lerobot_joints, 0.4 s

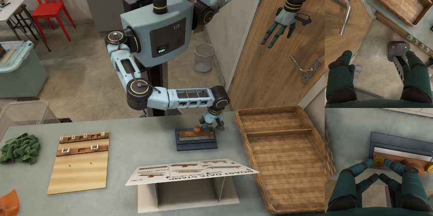R joints 83 16 -97 81 -95 80 -4, 489 -20 87, 0 0 -100, -35 -94 0, 20, tips 18 -19 130, 19 18 130, -19 8 127, -19 -8 127. L joints -5 115 19 101 117 -97 108, 402 412 347, 0 0 -100, 0 -100 0, 112, tips 19 66 131, 19 -66 131, -19 -66 131, -19 66 131. Torso joints 727. Base. Camera 775 -439 863, -53 30 -80, 55 84 -5
{"right_j1.pos": 83.3, "right_j2.pos": 15.9, "right_j3.pos": -96.6, "right_j4.pos": 81.1, "right_j5.pos": -95.2, "right_j6.pos": 80.4, "right_j7.pos": -3.5, "right_grip.pos": 18, "right_thumb_x.pos": 18.4, "right_thumb_y.pos": -18.6, "right_thumb_z.pos": 130.0, "right_index_x.pos": 18.6, "right_index_y.pos": 17.6, "right_index_z.pos": 130.0, "right_middle_x.pos": -18.6, "right_middle_y.pos": 7.7, "right_middle_z.pos": 126.9, "right_ring_x.pos": -18.6, "right_ring_y.pos": -7.7, "right_ring_z.pos": 126.7, "left_j1.pos": -4.6, "left_j2.pos": 115.0, "left_j3.pos": 18.9, "left_j4.pos": 101.2, "left_j5.pos": 117.4, "left_j6.pos": -97.5, "left_j7.pos": 108.3, "left_grip.pos": 100, "left_thumb_x.pos": 18.6, "left_thumb_y.pos": 66.1, "left_thumb_z.pos": 131.1, "left_index_x.pos": 18.6, "left_index_y.pos": -66.1, "left_index_z.pos": 131.0, "left_middle_x.pos": -18.6, "left_middle_y.pos": -66.1, "left_middle_z.pos": 131.0, "left_ring_x.pos": -18.6, "left_ring_y.pos": 66.1, "left_ring_z.pos": 131.0, "t1.pos": 726.9, "forward.pos": 0.0, "left.pos": 0.0, "turn_left.pos": 0.0}

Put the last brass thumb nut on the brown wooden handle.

{"right_j1.pos": 82.4, "right_j2.pos": 15.8, "right_j3.pos": -97.2, "right_j4.pos": 80.7, "right_j5.pos": -95.9, "right_j6.pos": 79.5, "right_j7.pos": -3.7, "right_grip.pos": 5, "right_thumb_x.pos": 18.4, "right_thumb_y.pos": -11.5, "right_thumb_z.pos": 127.9, "right_index_x.pos": 18.6, "right_index_y.pos": 6.0, "right_index_z.pos": 125.5, "right_middle_x.pos": -18.6, "right_middle_y.pos": 8.0, "right_middle_z.pos": 126.7, "right_ring_x.pos": -18.6, "right_ring_y.pos": -7.5, "right_ring_z.pos": 126.6, "left_j1.pos": -4.6, "left_j2.pos": 115.0, "left_j3.pos": 18.9, "left_j4.pos": 101.2, "left_j5.pos": 117.4, "left_j6.pos": -97.5, "left_j7.pos": 108.3, "left_grip.pos": 100, "left_thumb_x.pos": 18.6, "left_thumb_y.pos": 66.1, "left_thumb_z.pos": 131.1, "left_index_x.pos": 18.6, "left_index_y.pos": -66.1, "left_index_z.pos": 131.0, "left_middle_x.pos": -18.6, "left_middle_y.pos": -66.1, "left_middle_z.pos": 131.0, "left_ring_x.pos": -18.6, "left_ring_y.pos": 66.1, "left_ring_z.pos": 131.0, "t1.pos": 726.9, "forward.pos": 0.0, "left.pos": 0.0, "turn_left.pos": 0.0}
